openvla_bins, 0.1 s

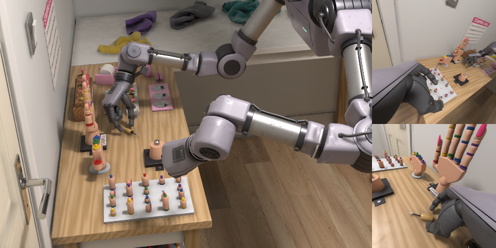R -194 4 1967, 31 93 19, -79 36 -50, 15, tips 15 25 124, 22 68 126, 5 43 74, -11 40 66, -27 38 59. L 1 81 1472, 23 27 94, 97 -12 -21, 23, tips 15 -20 125, 23 -73 125, 5 -43 74, -11 -40 66, -27 -38 59. Base. Camera 949, -5 -88 -47

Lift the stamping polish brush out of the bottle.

126 128 128 119 135 119 41 128 128 128 128 128 128 128 128 128 128 128 128 128 128 128 128 128 128 128 128 128 63 128 128 128 128 128 128 128 128 128 128 128 128 128 128 128 128 128 128
